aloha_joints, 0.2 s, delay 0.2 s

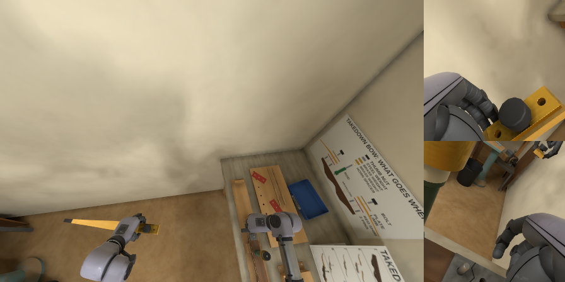R joints -17 7 107 43 -88 -88, 264 -201 90, -1 0 -100, 2 100 0, 28, tips 16 17 109, 24 76 109, 5 43 74, -11 40 66, -27 38 59. L joints -42 20 126 9 -47 9, 262 323 173, 0 0 -100, -100 8 0, 33, tips 15 -24 124, 23 -71 125, 5 -71 125, -12 -43 56, -28 -40 51. Torso joints 719. Base. Head 0 58. Camera 229 0 968, 53 0 -85, 0 -100 0
[-0.726, 0.343, 2.202, 0.160, -0.812, 0.160, 0.34, 0.015, -0.024, 0.124, 0.023, -0.071, 0.125, 0.005, -0.071, 0.125, -0.012, -0.043, 0.056, -0.028, -0.040, 0.051, -0.298, 0.114, 1.864, 0.752, -1.540, -1.531, 0.29, 0.016, 0.017, 0.109, 0.024, 0.076, 0.109, 0.005, 0.043, 0.074, -0.011, 0.040, 0.066, -0.027, 0.038, 0.059, 0.719, 0.000, 0.000, 0.000, 0.000, 1.011]

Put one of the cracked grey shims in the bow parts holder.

[-0.726, 0.346, 2.204, 0.160, -0.813, 0.162, 0.19, 0.017, -0.045, 0.118, 0.022, -0.059, 0.123, 0.005, -0.060, 0.122, -0.012, -0.043, 0.056, -0.027, -0.040, 0.051, -0.283, 0.102, 1.790, 0.741, -1.497, -1.575, 0.29, 0.015, 0.017, 0.108, 0.023, 0.076, 0.109, 0.005, 0.043, 0.074, -0.012, 0.040, 0.066, -0.027, 0.038, 0.060, 0.719, 0.000, 0.000, 0.000, 0.000, 1.011]
